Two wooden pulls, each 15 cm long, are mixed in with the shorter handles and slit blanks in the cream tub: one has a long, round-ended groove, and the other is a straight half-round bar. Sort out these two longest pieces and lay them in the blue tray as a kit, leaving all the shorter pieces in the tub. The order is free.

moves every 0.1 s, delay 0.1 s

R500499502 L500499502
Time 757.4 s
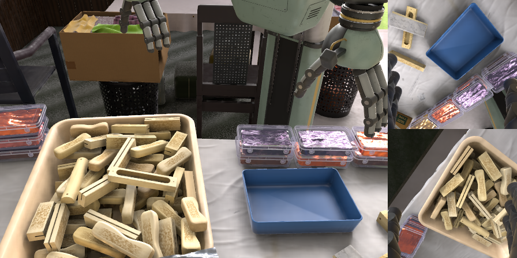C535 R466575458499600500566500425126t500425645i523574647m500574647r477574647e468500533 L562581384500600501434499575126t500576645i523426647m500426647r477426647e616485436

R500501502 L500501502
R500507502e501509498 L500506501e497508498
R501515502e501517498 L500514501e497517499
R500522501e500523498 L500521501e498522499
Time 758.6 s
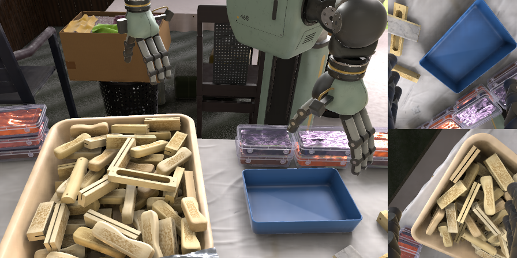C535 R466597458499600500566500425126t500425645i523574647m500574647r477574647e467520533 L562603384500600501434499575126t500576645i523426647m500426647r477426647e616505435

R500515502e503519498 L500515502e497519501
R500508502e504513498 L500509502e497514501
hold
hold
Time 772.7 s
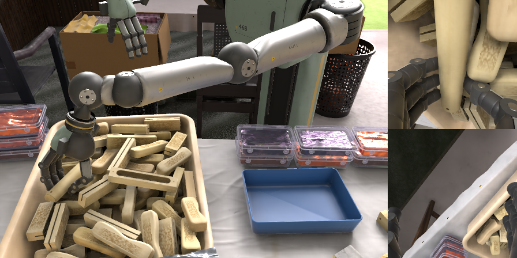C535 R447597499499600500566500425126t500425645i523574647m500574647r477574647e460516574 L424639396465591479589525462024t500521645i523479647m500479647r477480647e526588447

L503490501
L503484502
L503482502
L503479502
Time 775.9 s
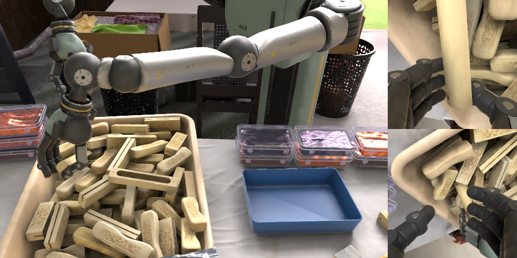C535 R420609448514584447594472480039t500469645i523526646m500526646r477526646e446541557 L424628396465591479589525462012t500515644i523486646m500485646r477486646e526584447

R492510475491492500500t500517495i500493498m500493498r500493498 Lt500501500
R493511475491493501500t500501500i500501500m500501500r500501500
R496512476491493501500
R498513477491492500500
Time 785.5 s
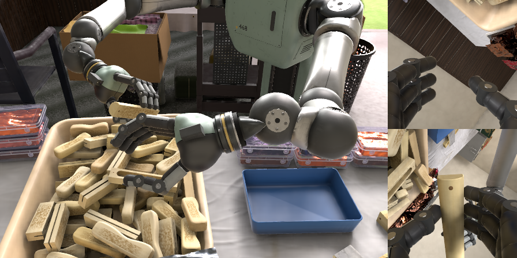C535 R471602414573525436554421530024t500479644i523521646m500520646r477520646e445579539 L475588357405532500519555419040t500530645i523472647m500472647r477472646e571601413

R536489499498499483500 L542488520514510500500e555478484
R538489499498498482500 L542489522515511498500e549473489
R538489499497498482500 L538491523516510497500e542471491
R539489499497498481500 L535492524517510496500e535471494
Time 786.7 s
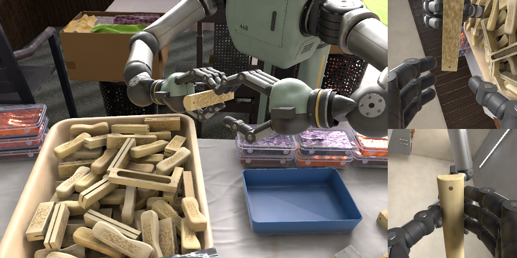C535 R512589411577471443494408539024t500479644i523521646m500520646r477520646e457613534 L515580386421527554507593463040t500530645i523472647m500472647r477472646e617579406

R501499502500500499500 L499499504
R500498502
hold
hold
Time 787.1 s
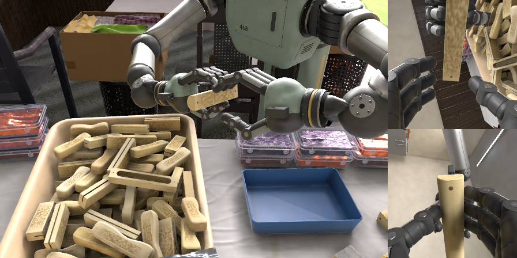C535 R513589411576469443492408539024t500479644i523521646m500520646r477520646e458615534 L514581389422526557506594466040t500530645i523472647m500472647r477472646e617580406

L500499503
R499499501 L499499504
hold
R499499501
hold
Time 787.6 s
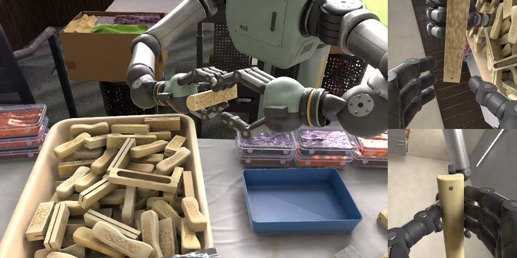C535 R513589411576469443492408539024t500479644i523521646m500520646r477520646e458615534 L514581389422526557506594466040t500530645i523472647m500472647r477472646e618580406

hold
L493502508
L485505514e501505500
L483506516e500506500
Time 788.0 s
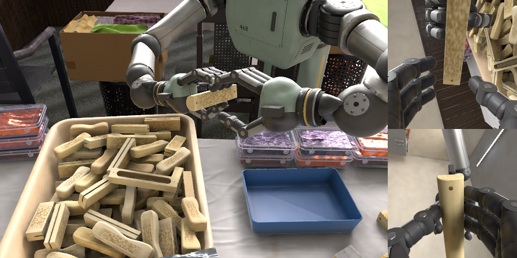C535 R512589411576469443492408539024t500479644i523521646m500520646r477520646e458615533 L512582391422526557506594466040t500530645i523472647m500472647r477472646e618581406

L485505515e498507500
L487505512e496508499
L490503509
L494501506
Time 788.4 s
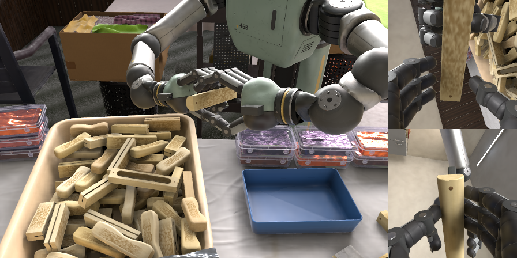C535 R512589411576469443492408539024t500479644i523521646m500520646r477520646e458614534 L506585396422526557507594466040t500530645i523472647m500472647r477472646e618584406

hold
hold
L501499502t500498500i500502500m500502500r500501500
Lt500495500i500506500m500506500r500505500
Lt500491500i500509500m500509500r500508500
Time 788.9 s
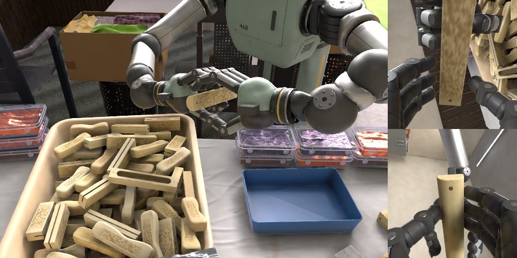C535 R512589411576469443492408539024t500479644i523521646m500520646r477520646e458614533 L505585397422526557506594466039t500529645i523473647m500473647r477472646e617585406

Lt500489500i500511500m500511500r500511500
Lt500495500i500506500m500505500r500504500
Lt500500499i500500499m500500499r500505500
Lt500494497i500504498m500504498r500501499
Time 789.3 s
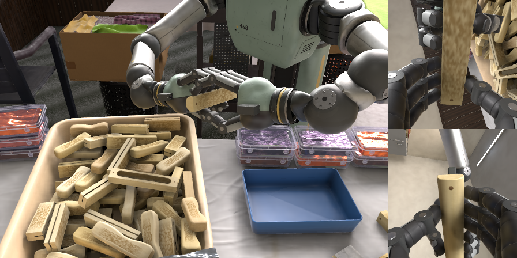C535 R512589411576469443492408539024t500479644i523521646m500520646r477520646e458614534 L505585397422526557506594466026t500523646i523480648m500480647r477479647e618585406

L500499502t500488496i500507498m500507498r500504499
Lt500483494i500509497m500509497r500506497
Lm500509498r500507498
hold
Lt500485495
hold
Rt500509497i500494498m500494498r500496499
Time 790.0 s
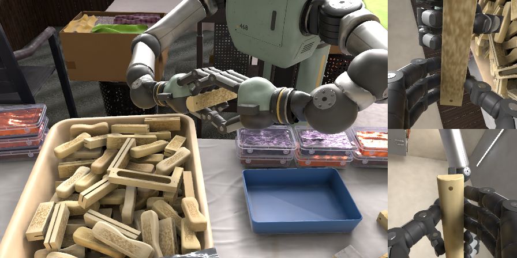C535 R512589411576469443492408539024t500478644i523521646m500520646r477520646e458614533 L505585397422526557506594466024t500522645i523480647m500480647r477480646e618585406

Rt500503499i500498499m500498499r500498499
Rt500499500i500501500m500501500r500501500
hold
Ri500501500m500501500r500501500
Rt500499500i500501500m500501500r500501500
Rt500497500i500503500m500503500r500503500
Rt500493500i500506500m500507500r500507500
Rt500492500r500507500
Rt500495500i500504500
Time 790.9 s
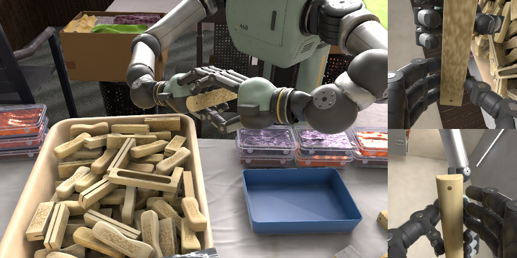C535 R512589411576469443492408539035t500473645i523526647m500526646r477525646e458614533 L505585397422526557506594466024t500522645i523480647m500480647r477480646e618585406

Rt500498500
hold
R499499503 L502499501499500499500
R491500513500500501500 L512500497497500495500
R481500525501500502500 L523501493495500491500e506476500
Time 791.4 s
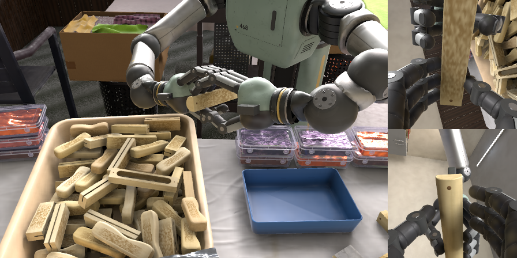C535 R512589411576469443492408539042t500469645i523529647m500529646r477529646e458614534 L505585397422527557507594465024t500522645i523480647m500480647r477480646e617585406

R474497535502499503500e478495531 L529503494493499488500e510470501
R471494542503499503500e476490537 L530505496492499485500e508470502
R472492544504499504500 L528508498491499484500e504472502
R472494545504498504500 L526510498491499484500e502473503
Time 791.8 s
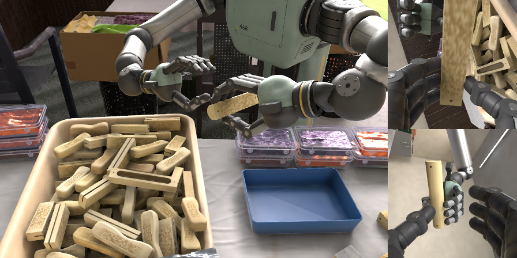C535 R502588424577474442495407536042t500469645i523529647m500529646r477529646e449613547 L516587393427545552523587457024t500522645i523480646m500480647r477480646e622574407

R472492544504498505500 L524510499491499484500e502472504
R473491544504498505500 L524510500490499483500e504469506
R474490545504498504500 L524511501490499483500e504469507
R475491544504498504500 L523511501490499484500e503470508
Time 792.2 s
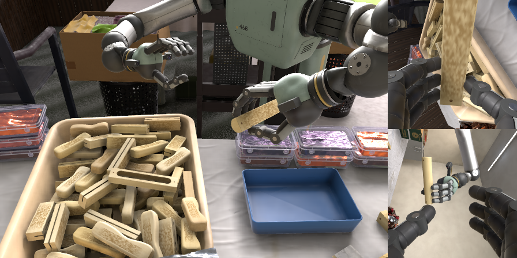C535 R490586443580483442501404529042t500469645i523529647m500529646r477529646e441607566 L527593391440567543543573446024t500522645i523480646m500480647r477480646e625562409

R476491539503499504500 L522512500490498484500e501471508
R480492534503499504500 L522511500490498484500e500473509
R484493528502499503500 L522512501490498484500e498475508
R487495523502499502500 L522513501490498484500e497476508
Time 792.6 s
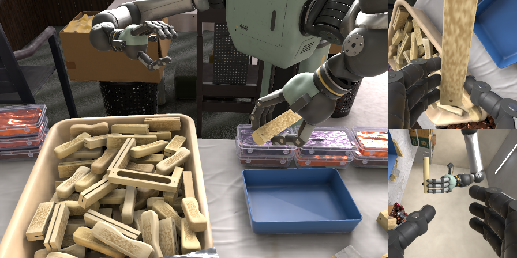C535 R480583460581491442507403524042t500469645i523529647m500529646r477529646e438600582 L538599391457585531559552438024t500522645i523480646m500480647r477480646e628550413

R493497513 L521514501490498484500e496478508
R498498505500499501500 L522515501490497484500e495480507
R500499501 L522516500490497485500e494483506
L522517500490498485500e493485505
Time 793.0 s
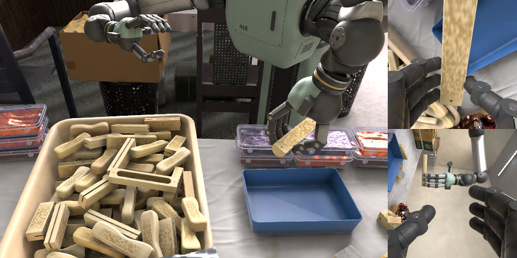C535 R477581466582494443508403523042t500469645i523529647m500529646r477529646e438598587 L548605390477596516571527435024t500522645i523480646m500480647r477480646e628542417

L522520501490498485500e491487504
L521524501489498485500e490490502
L518532501490498487500
L515540501493498490500
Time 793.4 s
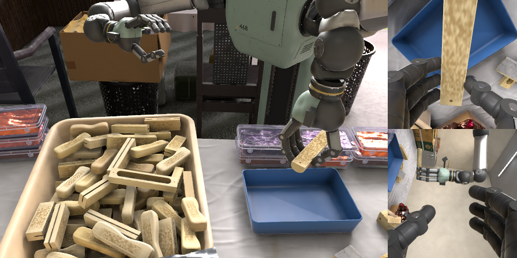C535 R477581466582494443509403523042t500469645i523529647m500529646r477529646e438597587 L558615389499600499576500435024t500522645i523480647m500480647r477480646e626536419

L510547501496499494500
L504549501
L500544501
L500539502
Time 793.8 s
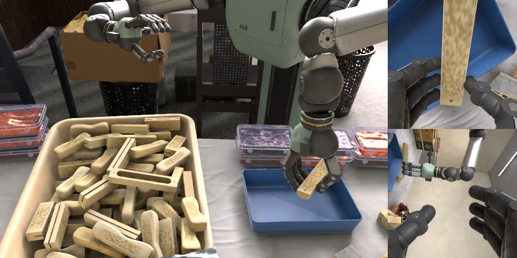C535 R477581466582494443509403523042t500469645i523529647m500529646r477529646e438597587 L562635389509599493576488436024t500522645i523480647m500480647r477480646e623542415

L501532502e495518492
L501526501e497520492
L501518501i500508498m500509497r500508497e498517494
L501512501e498511496
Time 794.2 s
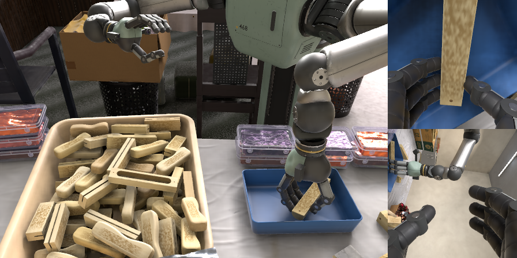C535 R477581466582494443509403523042t500469645i523529647m500529646r477529646e438597587 L562650389509599493576488436024t500522645i523480647m500480647r477480646e621550411

L500505501e498505498
Le497502499
hold
hold
